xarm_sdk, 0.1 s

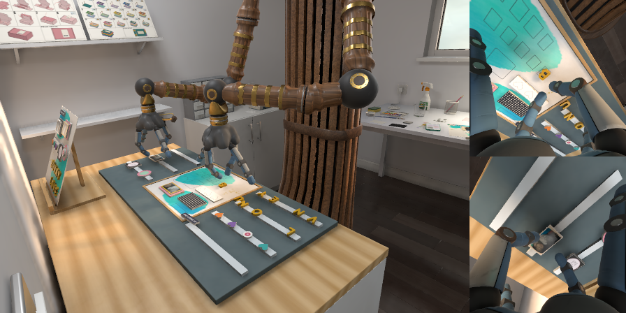R 591 -364 66, 0 0 -100, 100 1 0, 53, tips 0 -36 179, 144 0 159, 0 36 179, -146 0 158. L 523 80 77, 0 0 -100, -100 -7 0, 14, tips 0 17 178, 144 0 160, 0 -16 178, -142 0 160. Base. Camera 1046 874 505, -55 -75 -36, -79 60 -6
right.set_servo_cartesian([591.1, -364.4, 66.2, 179.8, -0.2, 90.4])
right.set_gripper_position(229)
right.move_thumb(0.0, -36.0, 178.5)
right.move_index(144.4, 0.0, 159.1)
right.move_middle(0.2, 36.3, 179.0)
right.move_ring(-146.1, 0.0, 157.5)
left.set_servo_cartesian([523.5, 80.0, 77.1, 179.7, 0.1, -85.7])
left.set_gripper_position(61)
left.move_thumb(0.0, 17.2, 178.0)
left.move_index(143.7, 0.0, 159.7)
left.move_middle(0.0, -16.4, 177.7)
left.move_ring(-142.2, 0.0, 160.5)
base.move(0.0, 0.0, 0.0)

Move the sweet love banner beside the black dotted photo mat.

right.set_servo_cartesian([589.3, -371.5, 62.0, 179.9, 0.3, 90.3])
right.move_thumb(0.0, -36.0, 178.1)
right.move_index(146.4, 0.0, 157.7)
right.move_middle(0.2, 36.9, 178.2)
right.move_ring(-146.6, 0.0, 157.5)
left.set_servo_cartesian([522.3, 69.9, 76.2, 179.9, -0.1, -85.7])
left.set_gripper_position(45)
left.move_thumb(0.0, 15.8, 177.2)
left.move_index(141.7, 0.0, 160.7)
left.move_middle(0.0, -14.0, 176.9)
left.move_ring(-138.2, 0.0, 163.5)
base.move(0.0, 0.1, 0.0)
